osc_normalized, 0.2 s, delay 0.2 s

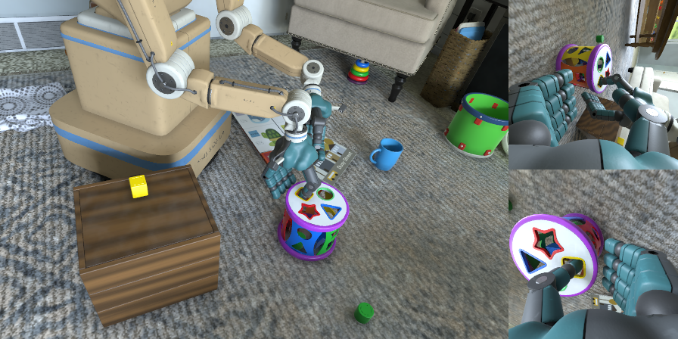R 597 -149 167, 16 -4 -99, -94 29 -17, 40, tips 0 -34 180, 43 31 183, 14 31 183, -14 31 183, -43 31 183. L 606 -6 226, 33 -80 -50, 19 -47 86, 74, tips 0 52 181, 43 -48 184, 14 -48 184, -14 -48 184, -43 -48 184. Camera 684 -884 882, -21 71 -67, 92 37 10

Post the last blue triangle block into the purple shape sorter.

[0.060, -0.017, -0.003, 0.000, 0.000, 0.000, 0.49, 0.000, 0.000, 0.000, 0.000, 0.000, 0.000, 0.000, 0.000, 0.000, 0.000, 0.000, 0.000, 0.000, 0.000, 0.000, 0.000, 0.000, 0.000, 0.000, 0.000, 0.000, 0.05, 0.000, 0.000, 0.000, 0.000, 0.000, 0.000, 0.000, 0.000, 0.000, 0.000, 0.000, 0.000, 0.000, 0.000, 0.000]
